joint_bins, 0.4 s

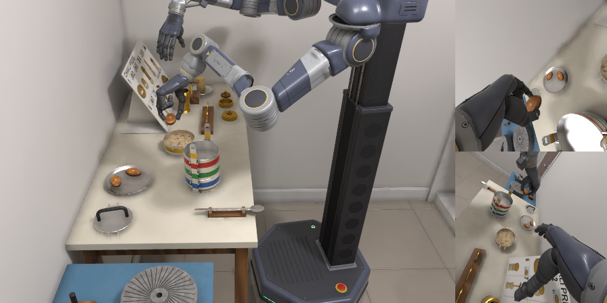R joints 62 78 -71 72 104 -84 -57, 519 -320 324, 0 1 -100, 42 91 1, 96, tips 13 -27 114, 21 121 114, 4 122 116, -13 122 113, -28 116 93. L joints 14 66 -75 85 25 -91 47, 561 49 256, 3 28 -96, -99 13 0, 17, tips 16 -25 124, 15 -70 125, 6 -45 64, -10 -42 58, -21 -41 52. Torso joints 697. Base. Camera 551 1196 883, -12 -82 -56, -99 15 -1

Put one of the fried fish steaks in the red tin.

129 128 128 130 128 128 129 255 128 128 128 128 128 128 128 128 128 128 128 128 128 128 128 128 128 128 129 128 127 128 5 128 128 128 128 128 128 128 128 128 128 128 128 128 128 128 128 112 124 128
